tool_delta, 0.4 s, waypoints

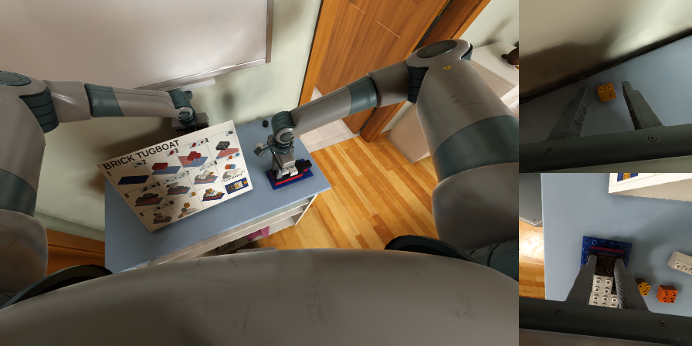R 72 658 375, 0 100 0, -36 0 93, 31. L -273 668 571, -5 95 31, 99 0 15, 56. Base. Head -5 61. Camera 719, 0 87 49, 100 0 0

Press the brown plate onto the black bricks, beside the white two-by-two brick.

R499500502501500500469 L501500502500500500500 B500500500
